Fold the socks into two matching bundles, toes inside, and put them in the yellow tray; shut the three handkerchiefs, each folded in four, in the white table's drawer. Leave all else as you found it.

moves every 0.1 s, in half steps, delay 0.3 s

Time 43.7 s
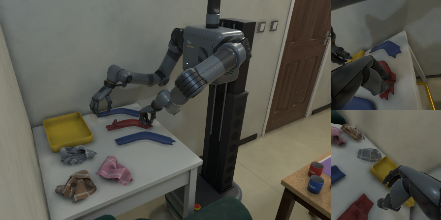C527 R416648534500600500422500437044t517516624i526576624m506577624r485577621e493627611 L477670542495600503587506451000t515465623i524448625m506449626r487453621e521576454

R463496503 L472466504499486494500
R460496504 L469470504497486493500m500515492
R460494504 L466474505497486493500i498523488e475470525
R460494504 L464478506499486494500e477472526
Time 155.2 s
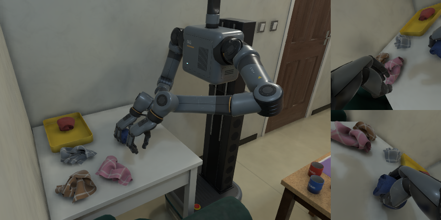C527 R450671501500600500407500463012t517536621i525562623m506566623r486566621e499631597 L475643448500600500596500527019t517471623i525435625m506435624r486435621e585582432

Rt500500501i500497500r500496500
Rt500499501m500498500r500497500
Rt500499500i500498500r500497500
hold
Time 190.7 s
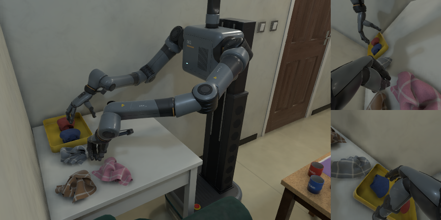C527 R395647514498600499414498450096t517488622i529604624m506606625r482605621e472615596 L433658448487599491561501421000t516460623i524443627m506450623r487449620e535588447

Lt502524496i502484496m500497487r499495475
Lm500499496
Lt501504499m500499496r500499497
Li500497499
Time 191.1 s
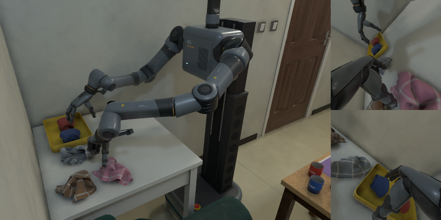C527 R395647514498600499414498450096t517488622i529604624m506606625r482605621e472615596 L433658448487599491561501421065t516510622i528400625m506457579r487461570e535588447

hold
Lt501499501i500499500m500500499
hold
hold
hold
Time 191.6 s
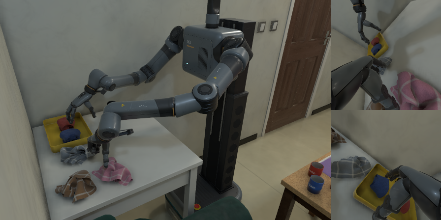C527 R395647514498600499414498450096t517488622i529604624m506606625r482605621e472615596 L433658448487599491561501421072t516514621i529395624m506456575r487460567e535588447

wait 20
Lt500497501i500503501
L499500497500498500500t500491502i499510502
L499500494500494500500t500486501i499516501
L497500493499492502500
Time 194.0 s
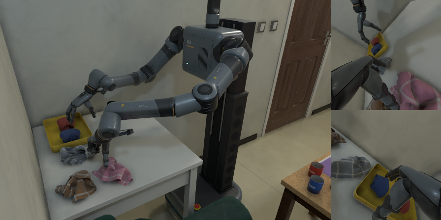C527 R395647514498600499414498450096t517488622i529604624m506606625r482605621e472615596 L433658448487599491561501421071t517513622i529394624m506456575r487460567e535588447

L496502491501488503500t500489500i499510500
L497502489501486503500t500489500i499510500
L497502489499488502500t500487500i499512500
L497504489499488502500t500488500i499511500
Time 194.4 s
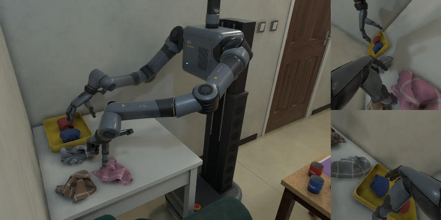C527 R395647514498600499414498450096t517488622i529604624m506606625r482605621e472615596 L432658447487599490566501425048t517498623i527411625m506456575r487460567e536588446

L496504491499486502500t500490500i499510500e506496494
L496502491499486502500t500492500i500505500
L496500491501488503500t500501500i500504499
L497502489501488503500t501488498i499516496m500500498r500499498
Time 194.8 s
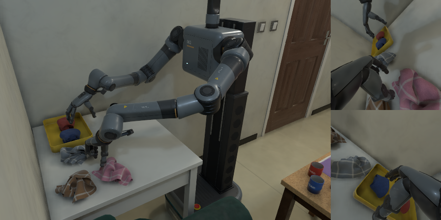C527 R395647514498600499414498450096t517488622i529604624m506606625r482605621e472615596 L431659445487598488573502432027t517484624i526424625m506456575r487460567e537588445

L497502489499488502500t500499500i500501500m500500499r500499500
L496502491499488502500t500491499i499508499r500500499
L496502491501486503500t499503501i501492502m500500501r500500501
L496502491501486503500
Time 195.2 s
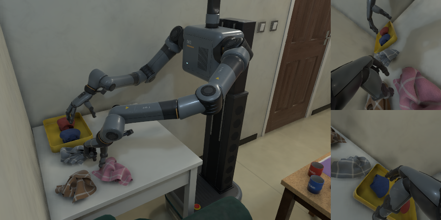C527 R395647514498600499414498450096t517488622i529604624m506606625r482605621e472615596 L430659442486598487578503438016t518478623i525435623m506456574r487460566e538588445

L497502489499488502500r500500501
L498502492499490502500t500502500
L499502494500492500500
L499502497500496500500
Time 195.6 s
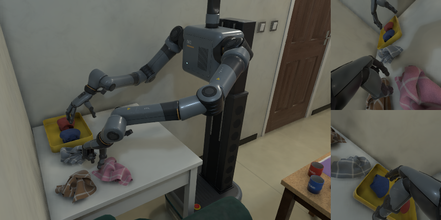C527 R395647514498600499414498450096t517488622i529604624m506606625r482605621e472615596 L430659440486598486584504446018t517478624i526429625m506456575r487459566e539589444

hold
hold
hold
L500498500
L500500500
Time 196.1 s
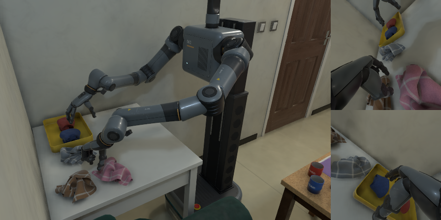C527 R395647514498600499414498450096t517488622i529604624m506606625r482605621e472615596 L429660439487598485587504450020t517479624i526428625m506456575r487460567e540589444

L500508500
L502520501
L503526502
L505526503
L507524504
L507522504
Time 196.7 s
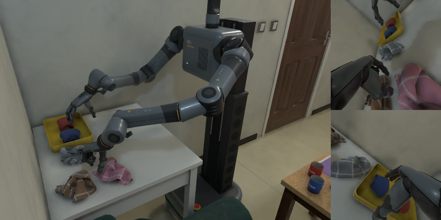C527 R395647514498600499414498450096t517488622i529604624m506606625r482605621e472615596 L430664439487598485587504450020t517479624i526428625m506456575r487460567e539591445

L505516503
hold
hold
hold
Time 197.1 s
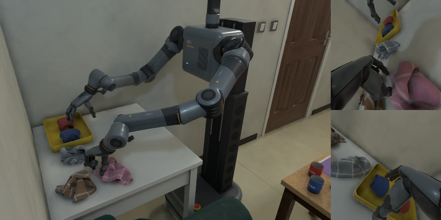C527 R395647514498600499414498450096t517488622i529604624m506606625r482605621e472615596 L431668440487598485587504450020t517479624i526428625m506456575r487460567e540593446

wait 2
L500508500
L500516500
L502514501
L501508498
L500506500
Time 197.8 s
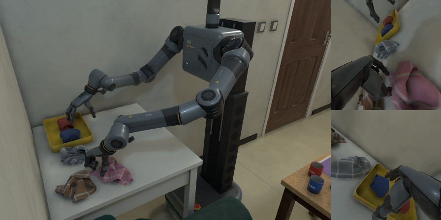C527 R395647514498600499414498450096t517488622i529604624m506606625r482605621e472615596 L431669440487598485587504450020t517479624i526428625m506456575r487460567e539593447

L500506500
hold
hold
L500506500
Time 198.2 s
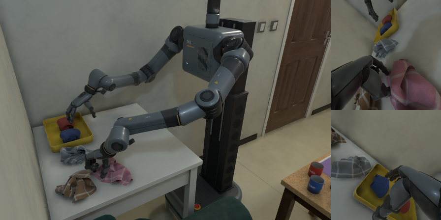C527 R395647514498600499414498450096t517488622i529604624m506606625r482605621e472615596 L431671440487598485587504450020t517479624i526428625m506456575r487460567e539594448

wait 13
Li500499500
hold
hold
hold
hold
hold
hold
hold
hold
hold
hold
hold
hold
Lt501499500
Li500501500
Lt500495500i499505500
L500508500498500499500
L500508500499500497500i500505500
L503508499499500497500t500495500i499505500
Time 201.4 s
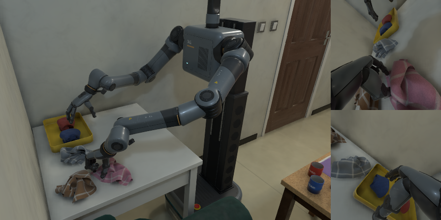C527 R395647514498600499414498450096t517488622i529604624m506606625r482605621e472615596 L431671440487598484587504450021t517479624i526428625m506456575r487460567e539594448

L503508499498500496500t500496500i499505500
L504510498t500496500i499506500
Lt500496500i499507499
Lt500496500i499507499
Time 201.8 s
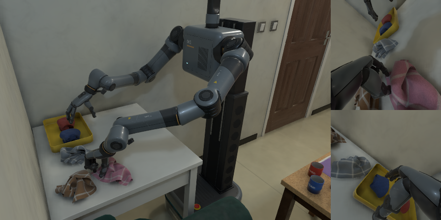C527 R395647514498600499414498450096t517488622i529604624m506606625r482605621e472615596 L430671440487598484587503450013t517474624i525433625m506456575r487460567e538594448

Lt500496500i499507499
Lt500496500i499506500
Lt500496500
Lt500496500i499506500
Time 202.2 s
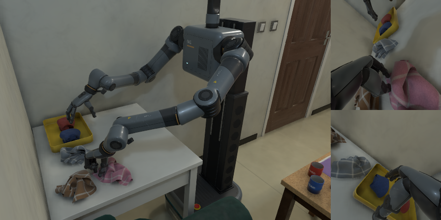C527 R395647514498600499414498450096t517488622i529604624m506606625r482605621e472615596 L430671441488598483587502450005t517469624i525438625m506456575r487460567e538594448

L505510496t500496500i499508499
Lt500495500i499508499
Lt500495500i499508499
Lt500495500i500507499
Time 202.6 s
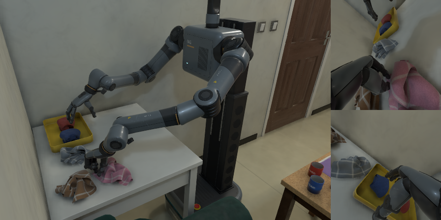C527 R395647514498600499414498450096t517488622i529604624m506606625r482605621e472615596 L430671441488598484587502450000t517464624i524443626m506456575r487460567e538594448

Lt500495500i500506498
Lt500495500
Lt501493499i500503499
Lt501491497i499508497m500500499r500500499
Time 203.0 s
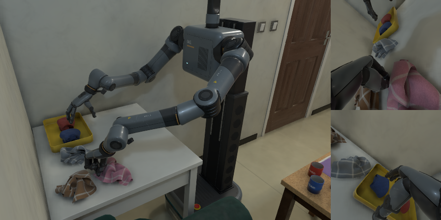C527 R395647514498600499414498450096t517488622i529604624m506606625r482605621e472615596 L431671440488598483587502450000t516460624i524449625m506456575r487460567e538594448

Lt502485495i499515494m500500497r500500497
Lt503481492i499519491
L500498500m500500497r500500497
L503494499t504482493m500500497r500500497
L504484498m500500497r500500497
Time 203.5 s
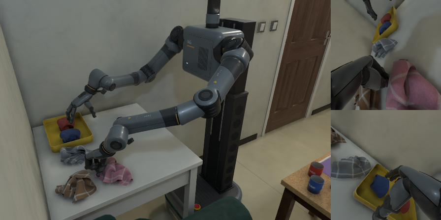C527 R395647514498600499414498450096t517488622i529604624m506606625r482605621e472615596 L431671440488598483587502450000t515459624i524451624m506456573r487459565e538594448

L503474499m500500497r500500497
L501466503m500500497r500500497
L502464504m500500497
L505464508m500500497r500499497
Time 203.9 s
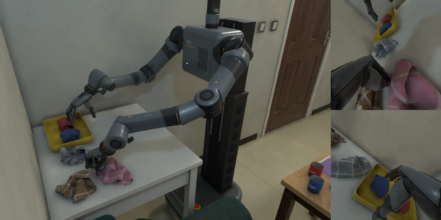C527 R395647513498600499414498450096t517488622i529604624m506606625r482605621e472615596 L431668440489598483587501450000t513457623i524452624m506456569r487459561e539593447

L507466511t504499500i500499500m500500499r500499500
L506472513t503501500i500497501m500500503r500500503
L505478510t503500500m500500506r500501506
L505486508t502498499i500502499
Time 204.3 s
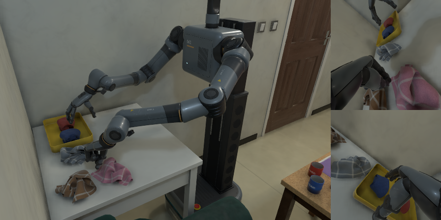C527 R395647514498600499414498450096t517488622i529604624m506606625r482605621e472615596 L432661441489598483587501450000t513457623i524452624m506456566r487459558e541591444

hold
Lt502497499
L500500500t502496499i500503499r500500499
Lm500500499
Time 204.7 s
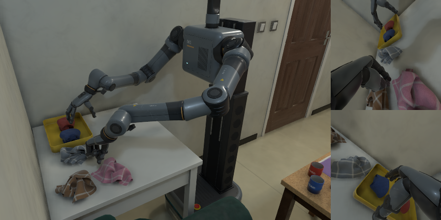C527 R395647514498600499414498450096t517488622i529604624m506606625r482605621e472615596 L433657443489598483587501450000t515458623i524449625m506456571r487460563e544589442

Lm500500498r500499498
hold
hold
Lt501497499m500500499
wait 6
Li500502499
Lt501498498
hold
Lt501498499
hold
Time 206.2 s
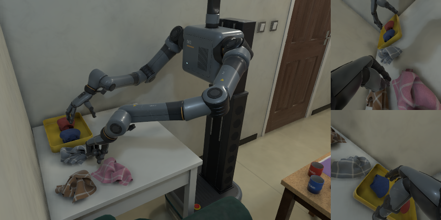C527 R395647514498600499414498450096t517488622i529604624m506606625r482605621e472615596 L433657443489598483587501450000t514458623i524449625m506456569r487459562e544589442

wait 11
Lt501498499
Lt501507502i501492503m500501506r500501501
Lt498523503i502477504m500496527r501505515
Lt500544502i504456502m500474549r500486547
Lt501547498i504455498m500440548r497454558
Lt503535496i503469496m500442529r495438544
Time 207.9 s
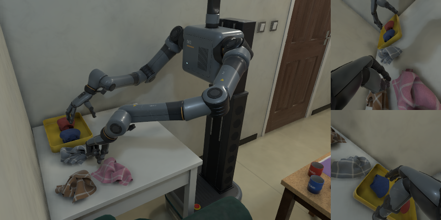C527 R395647514498600499414498450096t517488622i529604624m506606625r482605621e472615596 L433657443489598483587501450000t514465624i524441627m506457577r487461565e544589442

Lt502519496i502483496r496449516
Li501492497m500484499
Lt501503499r499487498
Lt501500500m500497500r499491499
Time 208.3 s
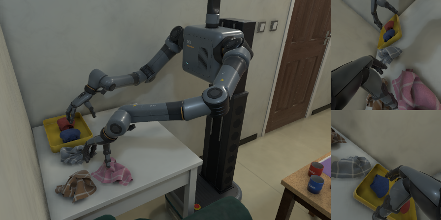C527 R395647514498600499414498450096t517488622i529604624m506606625r482605621e472615596 L433657443489598483587501450092t515509623i528399625m506402625r484414623e544589442

Lt501495502i500499500m500502500r500499499
L500500496503502499500t500489502i499505500m500509500r501508499
L500502493504506498500t500484502i499510500m500512500r501511499
L498502492504506498500t500485501i499512500m500512500r501511500
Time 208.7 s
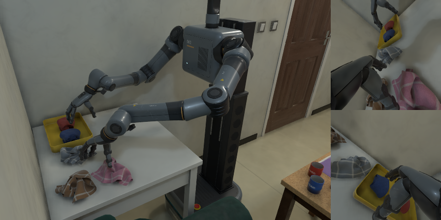C527 R395647514498600499414498450096t517488622i529604624m506606625r482605621e472615596 L433657443489598483587501450096t517513622i529397625m506393624r482394622e544589442

L498502492504506498500t500489500i499511500m500512500r501512500
L499500490507508497500t500490500i499512500m500512500r501513500
L501500491507508497500t500494500i499511500m500512500r501511500
L501502491505508496500t500495500i500504500m500505500r500505500
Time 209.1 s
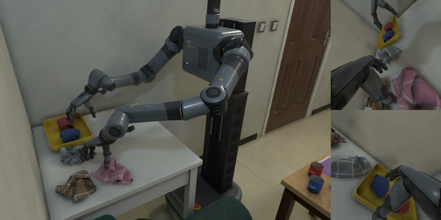C527 R395647514498600499414498450096t517488622i529604624m506606625r482605621e472615596 L433658442490599487584501446070t517495624i528410625m506408624r483409621e542589443

L499502490504508498500t500497500i500503500m500505500r500503500
L498502492506508499500m500502500
L500502493505508496500t500501500i500501500m500501500
L499502490505506496500t500495500i500504500m500502500
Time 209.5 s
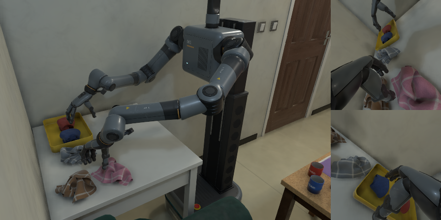C527 R395647514498600499414498450096t517488622i529604624m506606625r482605621e472615596 L433658440491599491581502442055t517489624i527419625m506418624r484419621e539588444

L499502490504506498500t500500499i500501500m500500501
L499502490504508498500t500494500i500504500m500502500
L500500493507508497500t500501500i500499500m500499500
L500500496m500500499
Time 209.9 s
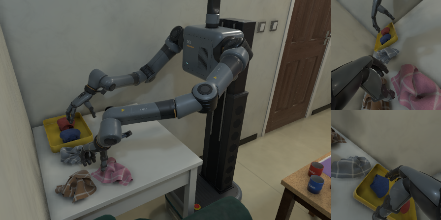C527 R395647514498600499414498450096t517488622i529604624m506606625r482605621e472615596 L432659438493600495578502438050t517487624i526421625m506420624r484420621e535588447

Lt500502500
hold
Li500499500
hold
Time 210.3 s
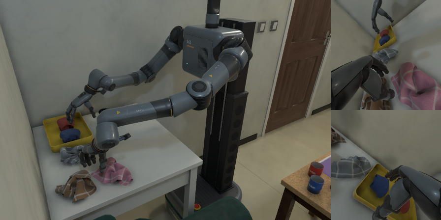C527 R395647514498600499414498450096t517488622i529604624m506606625r482605621e472615596 L432659437494600499575503434049t517486624i526421625m506420624r484420621e530586450

hold
L500506500
L502514501
L502522501
L503528502498502499500
L505530503
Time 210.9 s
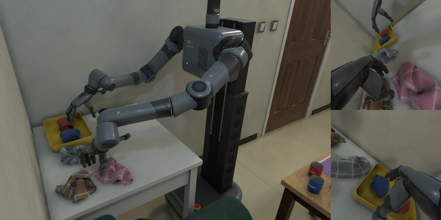C527 R395647514498600499414498450096t517488622i529604624m506606625r482605621e472615596 L432659437494600498576503435050t517486624i527420625m506420624r484420621e529586451

L505528503
L507522504
L507514504
L504506500
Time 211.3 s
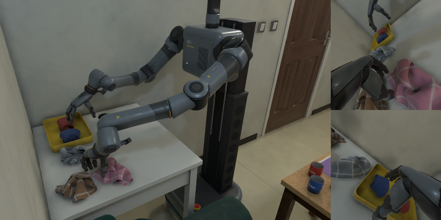C527 R395647514498600499414498450096t517488622i529604624m506606625r482605621e472615596 L433666437495600498575503434050t517486624i527420625m506420624r484420621e527588454

hold
L500500500
hold
hold
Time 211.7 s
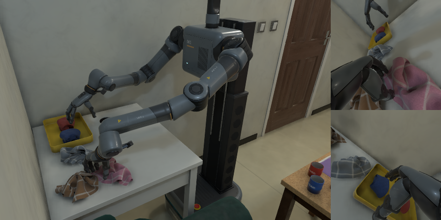C527 R395647514498600499414498450096t517488622i529604624m506606625r482605621e472615596 L434669437495600498575503434050t517486624i527420625m506420624r484420621e528589454

hold
L500504500
L500512500
L500512500
L499508502
L500504500
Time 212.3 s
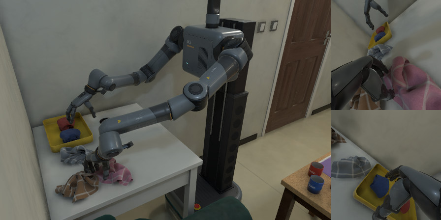C527 R395647514498600499414498450096t517488622i529604624m506606625r482605621e472615596 L434670437495600498575503434050t517486624i527420625m506420624r484420621e526590455

L502504501
L502506501
hold
L500506500
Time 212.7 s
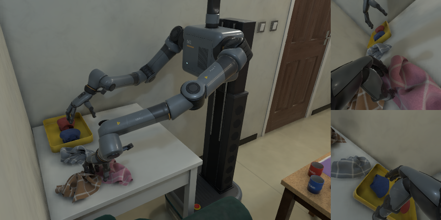C527 R395647514498600499414498450096t517488622i529604624m506606625r482605621e472615596 L434671437495600498575503434050t517486624i527420625m506420624r484420621e525589457

hold
hold
hold
Lt500499500
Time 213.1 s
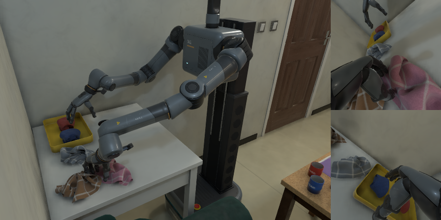C527 R395647514498600499414498450096t517488622i529604624m506606625r482605621e472615596 L434671438495600497575502434050t517487624i527420625m506420624r484420621e524589458

hold
hold
hold
hold
hold
hold
hold
Lt500498500
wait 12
Lt500498500
hold
hold
hold
hold
L502506501
L502508501501500498500
L502508501499500497500
L501506503497500498500t500498500
L502508501
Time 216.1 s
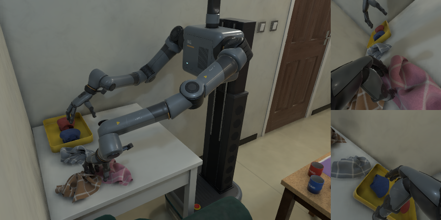C527 R395647514498600499414498450096t517488622i529604624m506606625r482605621e472615596 L434671437496600497575501434050t517486623i527420625m506420624r484420621e523589459

Lt501500500
Lt500501500
Li500499500
Lt500502500
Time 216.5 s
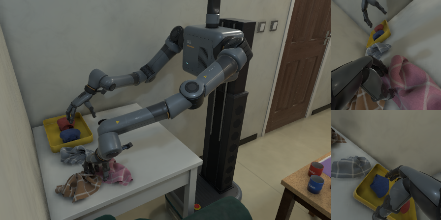C527 R395647514498600499414498450096t517488622i529604624m506606625r482605621e472615596 L434671438496600496575500434048t517485624i526421625m506420624r484420621e524589458

Li500498500
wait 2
Lt500502500
Li500498500
Lt500496500i500504500m500504500r500504500
Lt500490500i499510500m500509500r501510500
L503510499t500488500i499512500m500511500r501512500
Lt500489500i499512500m500511500r501512500
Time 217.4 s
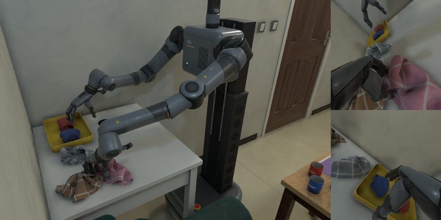C527 R395647514498600499414498450096t517488622i529604624m506606625r482605621e472615596 L434671438496600496575500434049t517486623i526421624m506420624r484420621e524589458

Li500504500m500503500r500505500
L501510498t501489498i500506499m500502500r500504500
Lt503474492i499514496m500506498r500504500
L503508499t505463484i498521492m500511496
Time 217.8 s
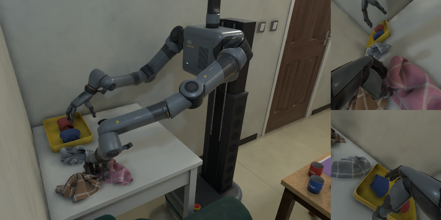C527 R395646514498600499414498450096t517488622i529604624m506606625r482605621e472615596 L434671438496600496575500434029t516477624i525432625m506432624r486433621e524589458

Lt504470486i499518493m500511496r500504500
L501504498t502482492i499512496m500508498r500504500
L501506498t502486494i499511497m500505499
Lt502488496m500505500r500503500
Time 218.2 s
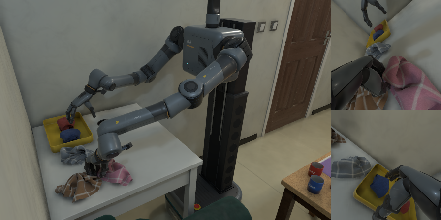C527 R395647514498600499414498450096t517488622i529604624m506606625r482605621e472615596 L434672438496600496575500434000t518456618i525442622m506439622r486437621e524589458

Lt502493498i499509498m500504500r500504500
Lt501498500i500506499m500503500r500504500
L503510499t501501501i500503500m500502500
Lt500503501i500501500m500501500r500503500
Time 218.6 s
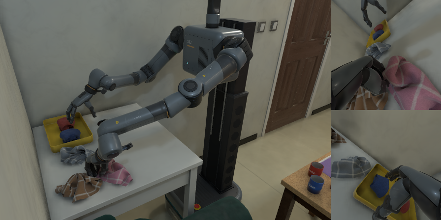C527 R395646514498600499414498450096t517488622i529604624m506606625r482605621e472615596 L434672438496600496575500434000t517456619i525442622m506441623r486441621e523589459

L504508498t500504502i500500501
Lt500505502i500499501m500500501
Lt500505502i500498501m500499501
hold
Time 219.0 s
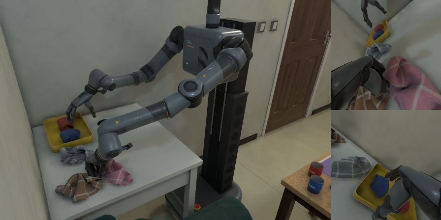C527 R395647514498600499414498450096t517488622i529604624m506606625r482605621e472615596 L434672438496600496575500434000t517459620i524444623m506442623r487444621e523589459

Li500498501r500501500
Lt500503501
Li500498501
hold
Lt500503501
hold
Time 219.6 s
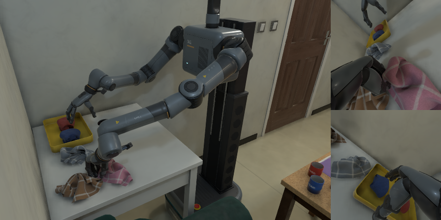C527 R395647514498600499414498450096t517488622i529604624m506606625r482605621e472615596 L434672438496600496575500434004t517464622i524444623m506441624r487447621e523589459

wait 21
Lt500497499i500501500m500502499
Lt502485495i499507498m500505498
L504508498t503473488i499514494m500509496
Lt504470484i499517492m500509496
Lt505470484i499518492m500509496r500501500
hold
Lm500510496r500502500
